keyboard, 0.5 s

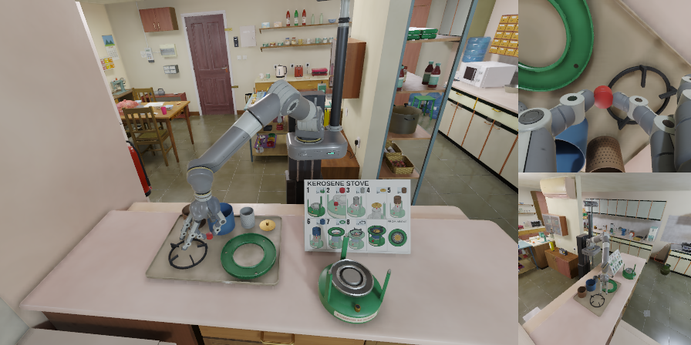R -250 705 746, -6 100 -3, -90 -7 -43, 20, tips 0 -24 175, 30 102 174, 0 19 177, -30 99 175. Base. Camera 1761, -3 51 86, 100 7 0

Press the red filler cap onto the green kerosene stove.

> d103 r28 s59 e4 x15 ring 0 -3 1
